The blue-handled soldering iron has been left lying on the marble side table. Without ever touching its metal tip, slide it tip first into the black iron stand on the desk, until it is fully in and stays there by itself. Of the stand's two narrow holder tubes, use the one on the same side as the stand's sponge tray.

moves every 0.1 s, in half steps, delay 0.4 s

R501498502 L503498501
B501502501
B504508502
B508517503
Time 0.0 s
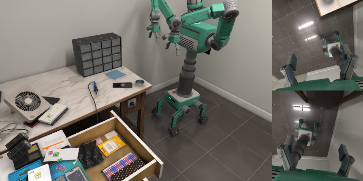C534 R547643678500600500453500588116e553554755 L573634580500600500453500588116e654555568

R504496494 L502498495 B512526505
B516533507
B520541509
B523547511
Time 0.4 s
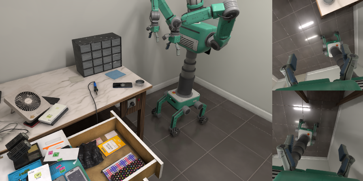C534 R547643675500600499453501588116e553555751 L574634578501600499453501588116e655555564

B525552512
B527555512
B529559513
B530562514
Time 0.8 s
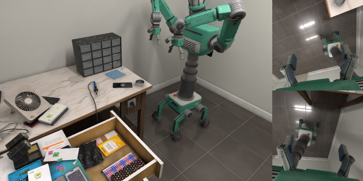C534 R548643653500600500450500587116e553554729 L578634556501600500451500587116e659555545

B530564515
B530564515
B530562514
B530560513
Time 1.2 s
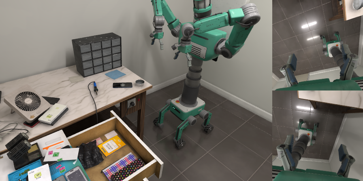C534 R551643621500600500447500585116e552554698 L584634526501600500447500585116e666555518

B528557513
B525553512
B523548511
B520542509
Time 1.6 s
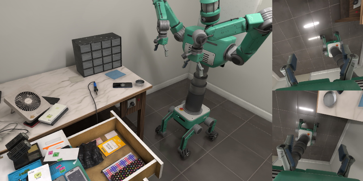C534 R556643587500600500443500582116e553554665 L592634493500600500444500583116e674555490

B517535508
B513526506
B509518504
B505510503
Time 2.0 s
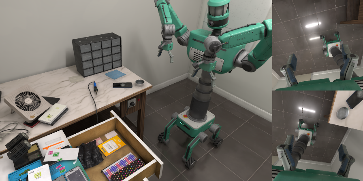C534 R560643560500600500441500581116e555554639 L600634468500600500441500581116e681555468

B503504501
B506500501
B514500502
B523501504
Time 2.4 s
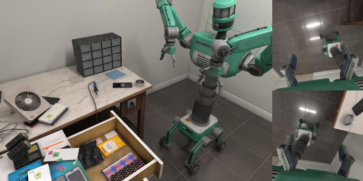C534 R562643550500600500440500580116e555555629 L603634458500600500440500580116e684555459

B530503505
B537503506
B545503507
B551503509
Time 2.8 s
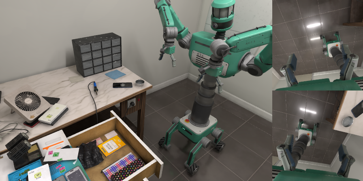C534 R557643547500600499439501579116e551555624 L599634456500600500439501580116e680555456

B556503510
B561503510
B566504510
B568504511
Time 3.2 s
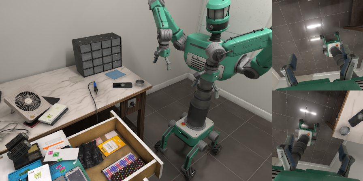C534 R545643532500600500437500578116e536554609 L588634441500600500438500578116e670555443

B570504512
B572505512
B573505512
B572505512
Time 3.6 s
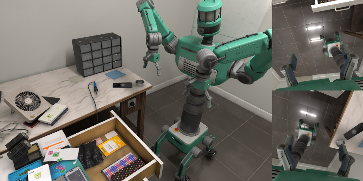C534 R525643511500600500435500576116e514554587 L571634421501600500435500576116e653555426

B570504512
B568504512
B564504511
B561504510
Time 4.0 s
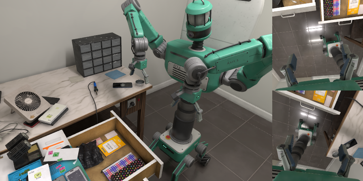C534 R504643485500600500432500574116e490554562 L554634397501600500433500574116e635555406

B556504509
B550503508
B544502507
B537502506
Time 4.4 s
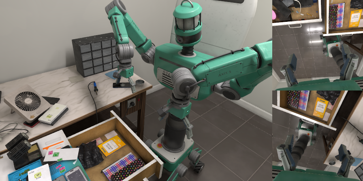C534 R486643462500600500430500571116e470554538 L538634376501600500430500572116e619555387

B529502505
B522501504
B514501503
B506500501
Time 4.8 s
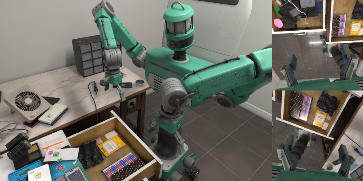C534 R473643445500600500428500570116e456554521 L528634360501600500429500570116e609555373

hold
hold
hold
hold
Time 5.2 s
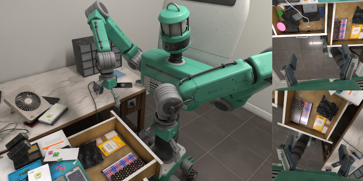C534 R469643439500600500428500569116e451554515 L525634355501600500428500569116e605555368

hold
hold
R480500516498496501500
R456502530497490503500
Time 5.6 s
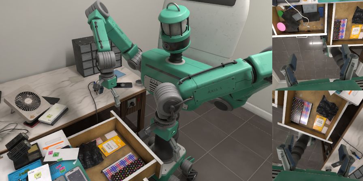C534 R469643440500600500428500569116e451554516 L525634355501600500428500569116e605555368

R433506549495484504500
R419508563495480504500e456538583
R416510572493478505500e455550596
R418514578493478505500e464554601
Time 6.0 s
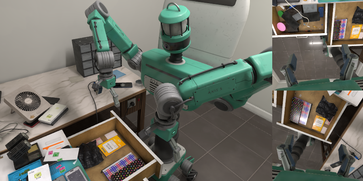C534 R465644442499600499426500567116e449556520 L525634355500600500428500569116e605555368

R424514582494478507500e471560605
R430516586496478506500e467584611
R438518590495478504500e459624618
R442522590493478505487e464658619
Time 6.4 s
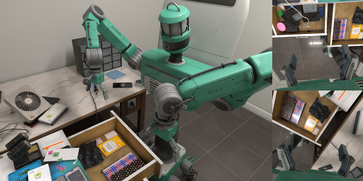C534 R448647456497600494416501554116e441565540 L525634355500600500428500569116e605555368

R446524595493478505500e482678610
R453526597495478504471e502684596
R460526598495480504500
R467528600495480504460e545662575
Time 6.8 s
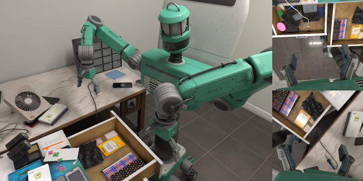C534 R433651475496599488408501540116e433591566 L525634356500600500428500569116e605555368

R474528602493478505474e565644563
R478532605495478504484e578618558
R484534604494478502500e583592550
R488536605494480502494e593566553
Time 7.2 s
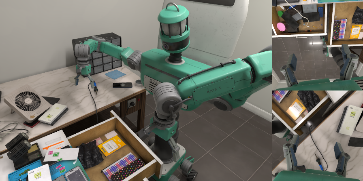C534 R424657495497598481403501525074e438630585 L524634356501600500428500569116e605555368

R495536605494480502500e596538551
R499536605494478502500e601514554
R503540604494478502500e600494550
R508542602494478500500e598484544
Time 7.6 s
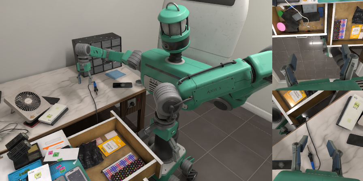C534 R420666518499597475400501509053e456652597 L525634356501600500428500569116e605555368

R514542599494478500500e592492534
R518544598494478500500e585486528
R524546591494480500500e578490520
R524542581494482500500e564476516
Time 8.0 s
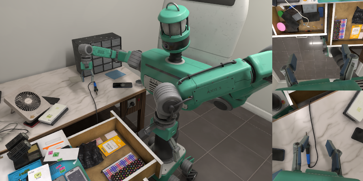C534 R420675540503595470400501493053e478653608 L525634356501600500428500569116e605555368

R521532561496486500500e545480511
R517520539498490501500e527492505
R511510517500494500500
R505502507
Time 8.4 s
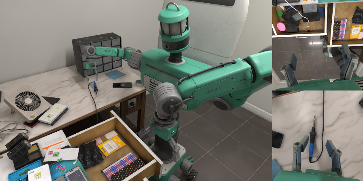C534 R424685559508594466402500478053e495650613 L525634356501600500428500569116e605555368

hold
hold
hold
hold
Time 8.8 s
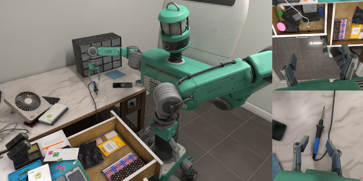C534 R426688565510593465404500473053e499649613 L525634356501600500428500569116e605555368

hold
R504492499
hold
R504494500
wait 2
R499510498
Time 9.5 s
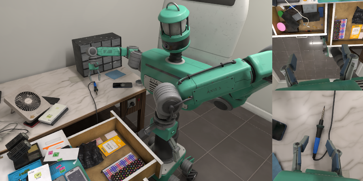C534 R426688565510593465404500473053e499649613 L525634356501600500428500569116e605555368

R497526497
R497544497
R497552497
R499550498501500502500e500516496
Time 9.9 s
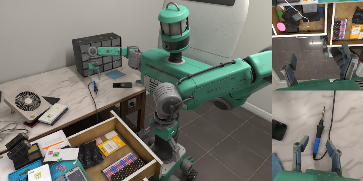C534 R426688565510593465404500473053e499649613 L525634356501600500428500569116e605555368

R502540499e503514497
R503526501e501510497
R503516501e499506498
Re499504498
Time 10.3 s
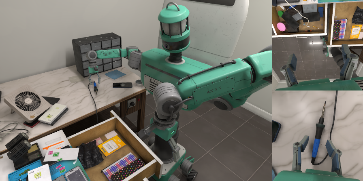C534 R425698564510593465404500473053e498651613 L525634356501600500428500569116e605555368

hold
R502496499
R502496499500500500460
R502496499500500500460
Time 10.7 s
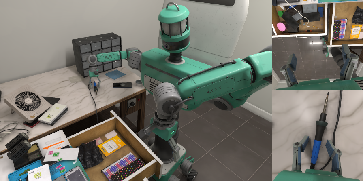C534 R425704564510593466404500473053e499652612 L525634356501600500428500569116e605555368

R502496499500500500460
hold
R503496501500500500460
R503496501500500500475
hold
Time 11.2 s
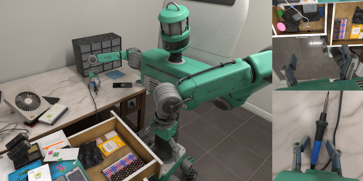C534 R425704564510593466404500473052e499652612 L525634356501600500428500569116e605555368

hold
hold
hold
R501480497
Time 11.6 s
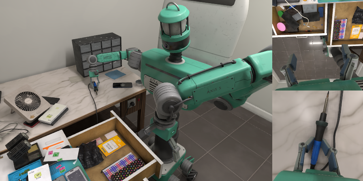C534 R425704564510593466404500473020e499652612 L525634356501600500428500569116e605555368

R502460493
R499438479503506501500e488490502
R494424462505512502500e475486501
R491422442507518502500e459484498
R487428426507522502500
R483436415507522502500
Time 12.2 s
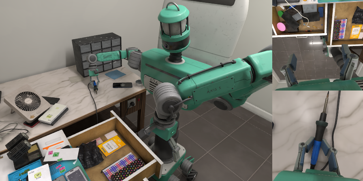C534 R425699563509594466404500474020e498650613 L525634356501600500428500569116e605555368

R482444408507522502500
R484452406508524499500
R485458403508524499500
R484462401506522500500
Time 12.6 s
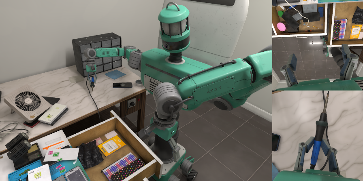C534 R422684550503595470401500488020e487646612 L525634356501600500428500569116e605555368

R481466400507522502500
R481468400508524499500
R483472398508524499500
R483476398506524500500
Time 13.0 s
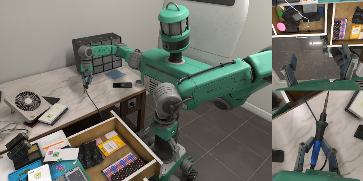C534 R418675529499597477400500504020e466638606 L525634356501600500428500569116e605555368

R483478398506524500500
R483478398508524499500
R483482398507522497500
R480484396507522497500
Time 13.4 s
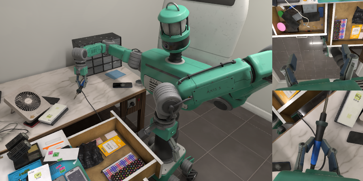C534 R413669507496599483402500521020e444629591 L524634356501600500428501569116e605555368

R478486397506524498500
R478488397506524498500
R479492399506522498500
R477494400507522497500
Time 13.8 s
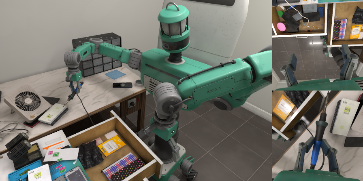C534 R409666485496599490407500537020e427620569 L524634356501600500428500569116e605555368

R473496401507522497500e476484381
R471500406505522496500e484496389
R470504415503520497500e491500397
R472504438504514499500
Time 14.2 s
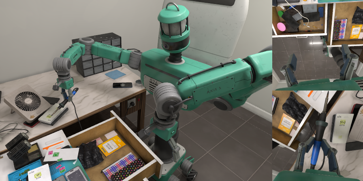C534 R404665463498600496415500553020e418613545 L525634356501600500428500569116e605555368

R480502463502510499500
R488500485
hold
R501496502
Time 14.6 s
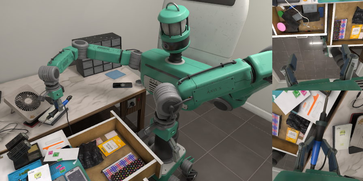C534 R397666443501600501424500565020e416612523 L524634355501600500428500569116e605555368

hold
hold
hold
hold
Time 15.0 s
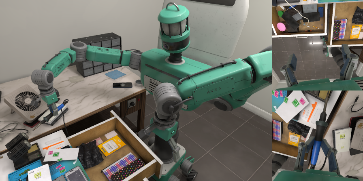C534 R395667440501600502426500568020e416612521 L525634356501600500428500569116e605555369

hold
hold
hold
hold
